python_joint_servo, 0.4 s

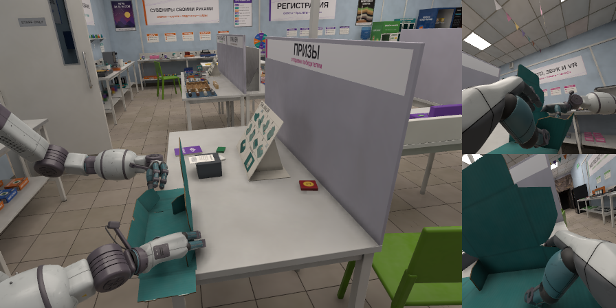R joints 31 29 -23 97 54 -29 32, 734 -100 808, 22 78 -59, 97 -13 19, 81, tips 25 7 154, 30 108 154, 6 109 155. L joints 34 30 -14 80 131 -71 -69, 639 160 859, -6 -90 -43, -45 40 -80, 56, tips 22 -19 153, 30 -96 155, 6 -96 154. Torso joints 493. Base. Camera 792 -832 1400, 13 91 -39, 99 -16 -3
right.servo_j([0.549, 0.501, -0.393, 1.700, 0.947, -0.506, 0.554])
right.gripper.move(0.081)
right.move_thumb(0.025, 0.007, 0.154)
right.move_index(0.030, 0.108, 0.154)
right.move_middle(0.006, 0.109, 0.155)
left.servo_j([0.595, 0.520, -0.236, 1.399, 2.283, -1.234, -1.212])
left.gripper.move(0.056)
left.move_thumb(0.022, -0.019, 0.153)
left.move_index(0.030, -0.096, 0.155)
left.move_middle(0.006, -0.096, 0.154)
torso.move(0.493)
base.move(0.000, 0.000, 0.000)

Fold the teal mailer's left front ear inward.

right.servo_j([0.546, 0.489, -0.409, 1.668, 0.940, -0.439, 0.501])
right.gripper.move(0.065)
right.move_thumb(-0.001, 0.020, 0.150)
right.move_index(0.030, 0.107, 0.155)
right.move_middle(0.006, 0.108, 0.154)
left.servo_j([0.610, 0.466, -0.288, 1.455, 2.225, -1.139, -1.177])
left.move_thumb(0.022, -0.020, 0.153)
torso.move(0.492)
